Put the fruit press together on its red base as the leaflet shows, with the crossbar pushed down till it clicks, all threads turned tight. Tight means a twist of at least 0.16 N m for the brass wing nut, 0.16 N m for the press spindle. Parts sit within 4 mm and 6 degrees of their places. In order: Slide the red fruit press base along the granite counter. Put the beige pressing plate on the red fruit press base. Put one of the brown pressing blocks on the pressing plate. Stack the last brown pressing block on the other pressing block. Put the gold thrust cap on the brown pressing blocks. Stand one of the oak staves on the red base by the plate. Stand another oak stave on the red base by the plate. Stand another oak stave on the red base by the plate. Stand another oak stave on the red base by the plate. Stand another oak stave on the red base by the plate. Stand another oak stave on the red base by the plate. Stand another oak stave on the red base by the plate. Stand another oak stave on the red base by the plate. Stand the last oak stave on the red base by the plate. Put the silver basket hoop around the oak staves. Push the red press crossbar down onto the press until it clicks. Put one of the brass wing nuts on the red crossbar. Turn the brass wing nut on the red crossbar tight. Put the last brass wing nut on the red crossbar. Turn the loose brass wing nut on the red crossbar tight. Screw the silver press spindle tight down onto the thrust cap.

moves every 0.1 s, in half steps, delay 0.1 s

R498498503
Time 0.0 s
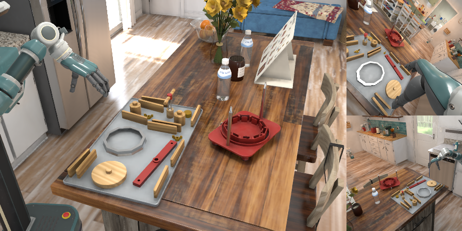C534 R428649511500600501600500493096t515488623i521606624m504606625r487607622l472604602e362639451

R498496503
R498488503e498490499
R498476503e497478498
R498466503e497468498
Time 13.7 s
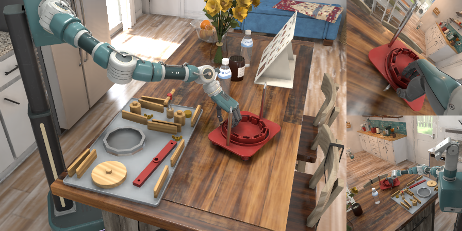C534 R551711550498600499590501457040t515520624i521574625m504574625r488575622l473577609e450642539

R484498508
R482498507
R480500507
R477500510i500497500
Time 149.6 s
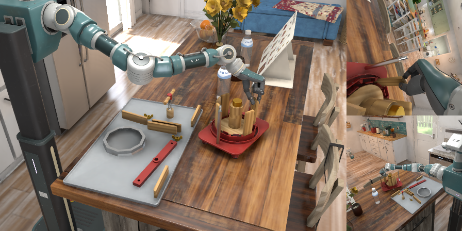C534 R577687546512590458598495519000t515536624i516556626m507545562r490543556l478542551e468641536

hold
hold
R497498500
hold
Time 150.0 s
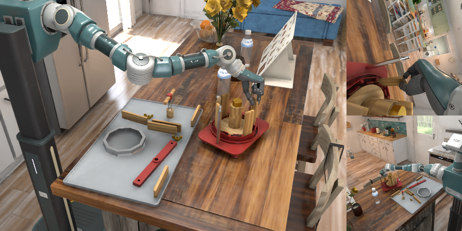C534 R577687546513590458598495519000t515536624i516556626m507545562r490543556l478542551e468641536

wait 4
R496498499t502506498i501494498
R496496499t499500500i500499500
Rt500499500i500501500
R496492502t500499500i500502500
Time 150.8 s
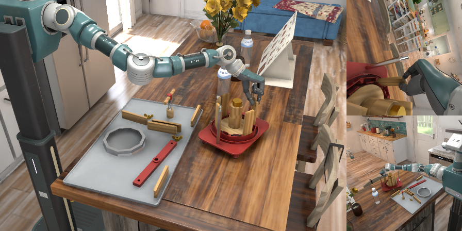C534 R577687546512590458598495519002t515535625i516557626m507545562r490543556l478542551e468641536

R496476502t501498500i500502500
R491454498t500498500i499503500
R475430486504502501500t500493500i499507500m500499504r500498503l501498502
R456416472506506502500t500495500m500500505r501497504l501498503
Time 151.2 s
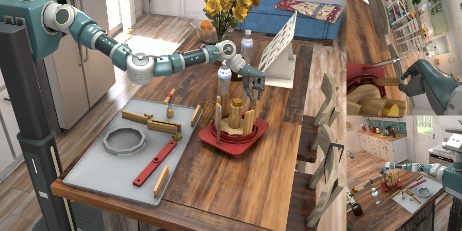C534 R575678545512591459598495518006t515532625i516561626m507545563r490543557l478541552e466641534

R431424452510512503500m499498508r500498506l501498506
R410442437512514504500t500499500m499499503e450526454
R399464425514516505500m500498505r500500503e439532451
R394478424515518504500r500500502l500500502e434536458
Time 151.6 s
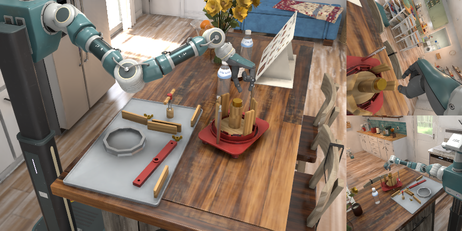C534 R558665533507594467600496509011t515528625i515565626m506543569r490540563l479539557e455647524

R393492426516518505500m500500505r500500502l500500502
R393502426516518505500m500500502r500500502
R395512427515518504500m500501502r500500502
R395518427515516504500m500501501
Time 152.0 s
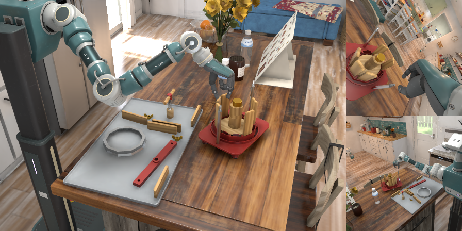C534 R535665517502597478600497495011t515528625i515566626m507543573r490540565l479539559e438657517

R396526428515516504500r500500501
R398534430515518504500
R401544432516516502500e414534495
R404552435514516501500
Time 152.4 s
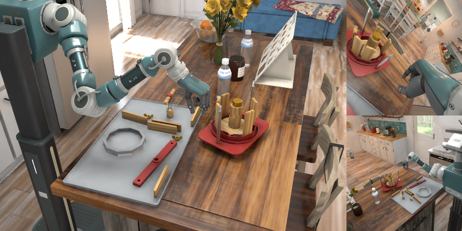C534 R513672502499599489598500483012t515528625i515566626m507544574r490540566l479539559e419665515

R407562437513516500500
R415574443513514500500
R428590453512510501500
R440600460507510500500
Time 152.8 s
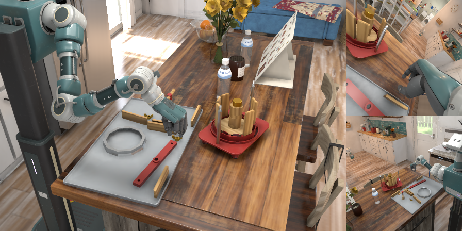C534 R494688489498600499596502473012t515528625i515566626m507544574r490540566l479539559e401673519

R459604474506506499500
R477598487503504500500
R492574497
R499548502
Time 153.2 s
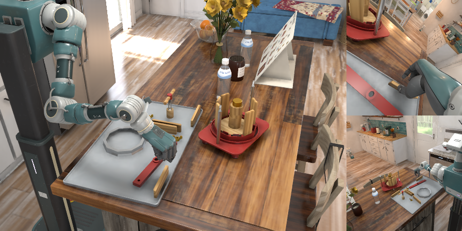C534 R489708485498600502595502469012t515528625i515566626m507544574r490540566l479539559e395679526

R499524502
hold
hold
hold
R499508504
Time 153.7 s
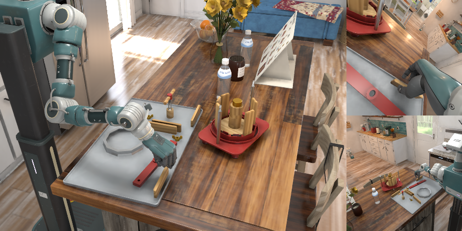C534 R488711485498600502595502469012t515528625i515566626m507544574r490540566l479539559e394679527

R501520506497502500500
R501526506
R499524504e508510513
R498520503
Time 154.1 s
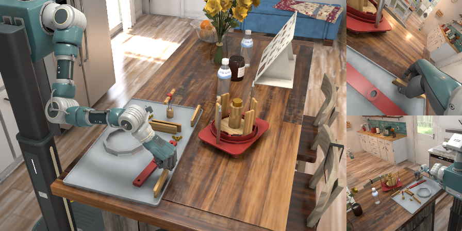C534 R489716485498600501595502469012t515528625i515566626m507544574r490540566l479539559e395681529

R498514503
hold
R499500502
hold
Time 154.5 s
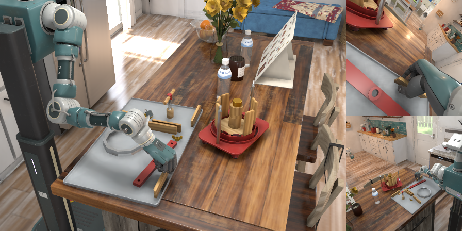C534 R489718485498600501595502468012t515528625i515566626m507544574r490540566l479539559e395682530

hold
Rt500506500i501493500
hold
Rt500506500i501492500
Rt500505500i501492500
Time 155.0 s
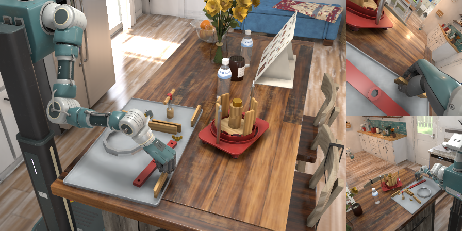C534 R489718485498600501595502469003t515533625i516559626m507544574r490540566l479539559e395682530

Rt499505500i500493500
Rt500502500i500496499
Rt500504499i500494498m500500499r500500499
Ri501495498m500500497r500500498l500500499
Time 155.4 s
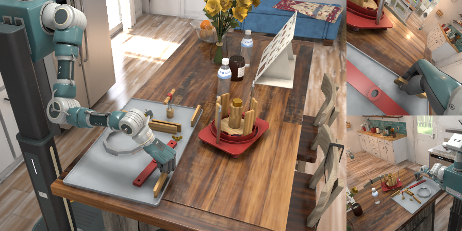C534 R489718485498600501595502469001t515534625i516556626m507544574r490540566l479539559e395682530

R498490503l500500498
R498474503m500500497r500500498
R498460503494500501500
R501452506486500505500
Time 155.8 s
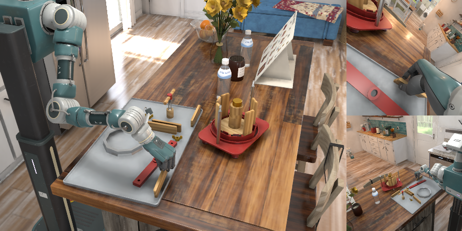C534 R488714485498600499595502468000t515534625i516556626m507544571r490540563l478539557e394681528

R501452508477500507500
R501452508470500510500
R500454510466500512500
R502456511466500512500
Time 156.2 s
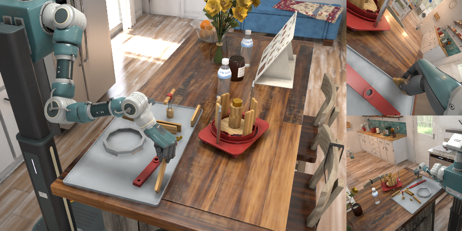C534 R489704485491597479595502468000t515534625i516556626m507544571r490540563l478539557e394679526

R502456511466500512500
R501456508466500512500
R501458508468500513500
R501462508469500511500
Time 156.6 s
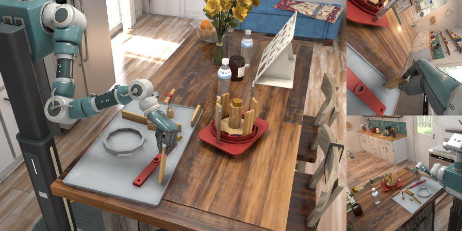C534 R489694486482588455595502468000t515534625i516556626m507544571r490540563l478539557e396676523

R501466508473500509500
R500472507476500509500
R498476506480500507500
R499484504486502505500
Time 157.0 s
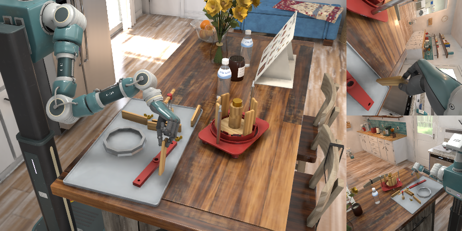C534 R489687486477576440594502467000t515534625i516556626m507544571r490540563l478539557e399674520

R499490504493500502500
hold
hold
hold
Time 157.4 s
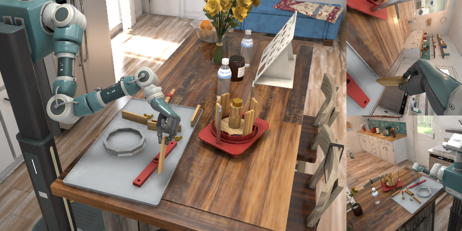C534 R489686486476574437594502467000t515534625i516556626m507544571r490540563l478539557e399674520

hold
R498496503t502507498r500501499l501500499
R499494502t502511496i501491497m500500498r500501498l501501498
Rt502513495i502488496m500500497r500500497
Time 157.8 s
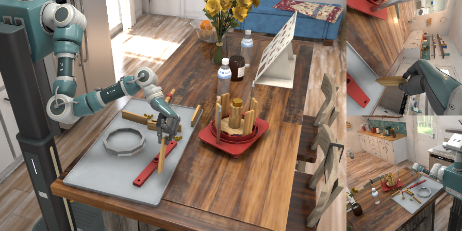C534 R489686486476574437594502467000t515535625i516556626m507544570r490541562l479540556e399673520

Rm500500497r500500497l500501498
Rt501513496i502486496m500500497l500500498
Ri502486495m500500497r500501497l500500498
R499494504
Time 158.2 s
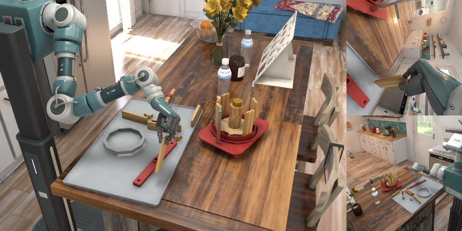C534 R489686486476574437594502467000t515536624i516555626m507544566r490541559l479540554e399673520

R501476506m500500497r500501497l500501498
R507454508501500498500
R523432515
R541416526504500498500i502488496m500501499r499501499l500501499
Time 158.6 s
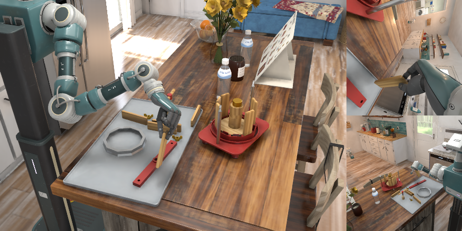C534 R491677487477575438594502467000t515535625i517555626m507544563r490542557l478541552e404671517

R559410535505500496500
R571410542506502495500
R578416547508502493500
R582424550508500493500
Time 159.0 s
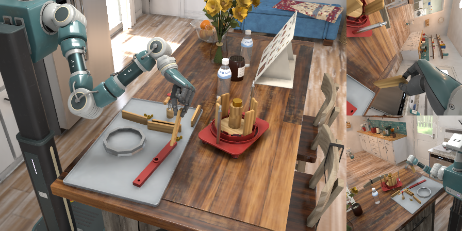C534 R507658495479579442594500467000t515536624i518556627m507545563r490542556l478542551e427663516

R587430551508500493500e605448514
R590436553508500493500
R592442555509500492500
R596448555509500492500
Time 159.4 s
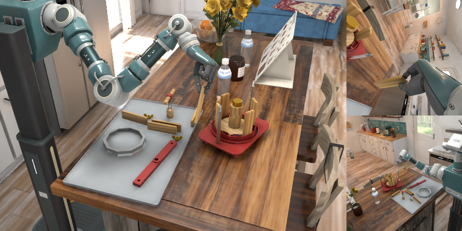C534 R527645507483584448594498466000t515536624i518556627m507545563r489542556l478542551e448652521

R598454557509500492500
R599462558509500492500t503513496i501486495
R601472559509500492500e568434546
R602484560510500490500e559434548
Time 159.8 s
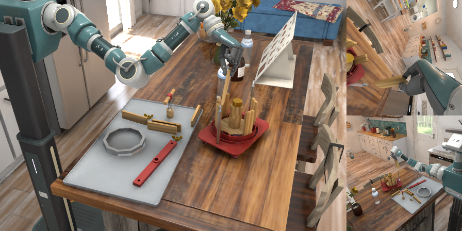C534 R550637519487588454594496465000t516536624i517555626m507545563r489542556l478542551e465639531

R602504558510500490500e554434548
R599526555510498490500
R582560547509498492500
R561588536506500492500
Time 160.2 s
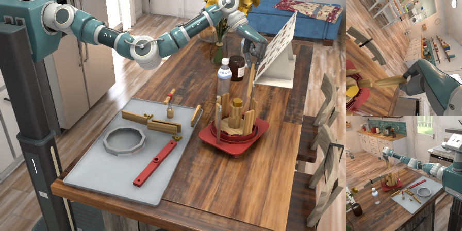C534 R571643531491591460593493465000t516536625i517555626m507545563r489542556l478542551e475626541

R533610520505500494500
R510620507
R497620500
R494606498e497514498
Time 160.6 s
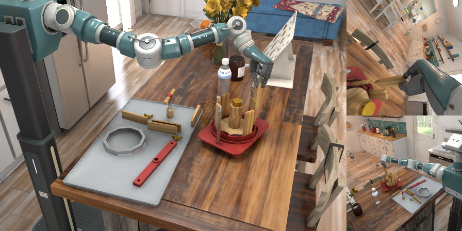C534 R576667534493592461593491464000t516536625i517555626m507545563r489542556l478542551e475630542

R493578500e499508502
R493548500
R493522502
R493506500
